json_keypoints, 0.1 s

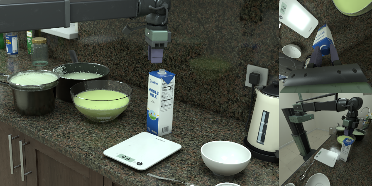R 864 -184 274, 0 0 -100, 56 83 0, 26. Camera -286 -1144 689, 70 63 -34, 67 -74 3
{"arm": {"points": [864.5, -184.5, 394.3, 851.5, -203.1, 274.2, 877.4, -164.8, 274.4]}}

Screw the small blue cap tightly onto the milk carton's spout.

{"arm": {"points": [876.8, -198.5, 394.3, 871.7, -207.0, 274.3, 881.8, -189.7, 274.3]}}
